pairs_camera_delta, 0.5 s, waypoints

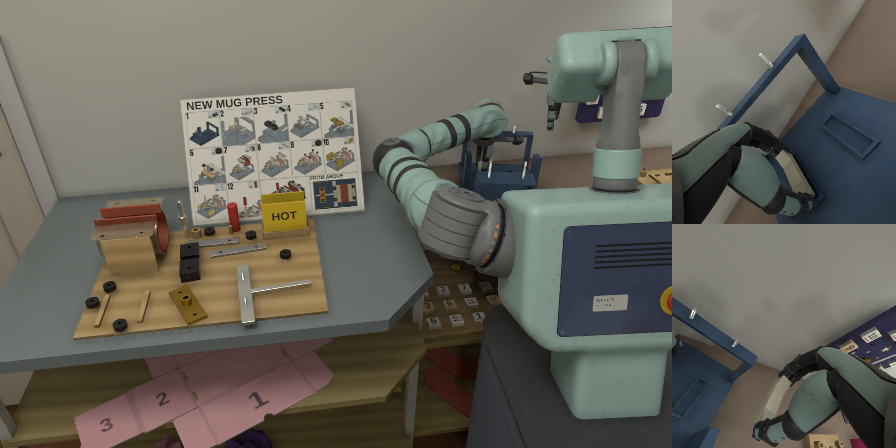R 532 -259 1303, 3 84 54, 40 -51 76, 54, tips 13 3 104, 18 70 105, 3 71 105. L 392 -153 1413, 3 84 54, -17 54 -82, 54, tips 13 -6 105, 18 -73 105, 4 -73 106. Base. Camera 688, -3 -84 -54

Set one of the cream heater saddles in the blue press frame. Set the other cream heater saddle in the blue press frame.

R: position x=+0 y=+0 z=+0 rotation rx=+0.0 ry=+0.0 rz=+0.0 grip=-15 thumb thumb_x=+2 thumb_y=+14 thumb_z=+0 index index_x=+0 index_y=-9 index_z=+0 middle middle_x=+0 middle_y=-4 middle_z=+0 | L: position x=+0 y=+3 z=+2 rotation rx=-0.1 ry=-0.4 rz=-0.3 grip=-15 thumb thumb_x=+1 thumb_y=-13 thumb_z=-1 index index_x=+0 index_y=+9 index_z=+0 middle middle_x=+0 middle_y=+4 middle_z=-1 | base forward=+0 left=+0 turn_left=+0.0
